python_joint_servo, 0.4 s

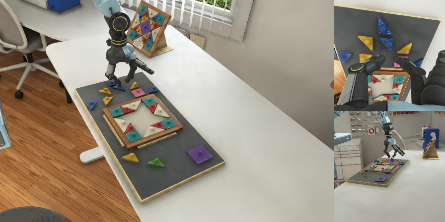R joints -39 42 -22 115 33 26 -12, 629 217 89, 7 1 -100, 99 8 7, 19, tips 0 -22 176, 30 124 157, 0 20 178, -30 125 157. Torso joints 621. Base. Camera 229 -751 822, 42 63 -65, 87 -49 8
arm.servo_j([-0.687, 0.725, -0.391, 2.003, 0.574, 0.447, -0.204])
arm.gripper.move(0.019)
arm.move_thumb(0.000, -0.022, 0.176)
arm.move_index(0.030, 0.124, 0.157)
arm.move_middle(0.000, 0.020, 0.178)
arm.move_ring(-0.030, 0.125, 0.157)
torso.move(0.621)
base.move(0.000, 0.000, 0.000)

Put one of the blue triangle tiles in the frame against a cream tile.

arm.servo_j([-0.754, 0.741, -0.328, 1.987, 0.525, 0.420, -0.236])
arm.gripper.move(0.020)
arm.move_thumb(0.000, -0.023, 0.176)
arm.move_index(0.030, 0.124, 0.158)
arm.move_ring(-0.030, 0.124, 0.157)
